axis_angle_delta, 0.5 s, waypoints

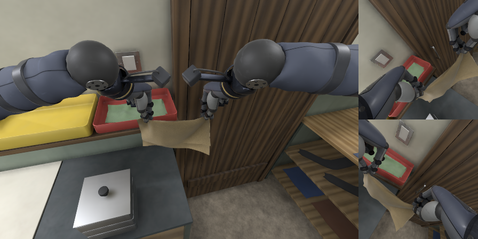R 491 -83 437, 3 5 -100, 99 15 4, 0, tips 20 47 123, 26 58 127, 6 47 122, -10 43 56, -22 42 51. L 490 93 437, 4 -5 -100, -99 16 -5, 0, tips 14 -40 125, 24 -49 125, 6 -52 126, -10 -43 56, -22 -42 51. Base. Head 0 40. Camera 136 1 722, 77 0 -64, 0 -100 0

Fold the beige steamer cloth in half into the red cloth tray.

right position: -0.1 -0.1 0.0; rotation: 0.77 -0.63 0.08 0.1; thumb: -0.4 0.8 -0.3; index: -0.4 -1.3 -0.5; middle: 0.0 -0.1 0.0; ring: 0.0 0.0 0.0; little: 0.0 0.0 0.1
left position: 0.0 -0.1 0.0; rotation: 0.94 -0.29 0.16 0.1; thumb: 0.3 -1.6 -0.6; index: -0.2 0.7 -0.2; middle: 0.0 0.7 -0.3; ring: -0.1 0.0 0.1; little: 0.0 0.0 0.0
base: 0.1 0.0 11.4
head: 0.1 0.0
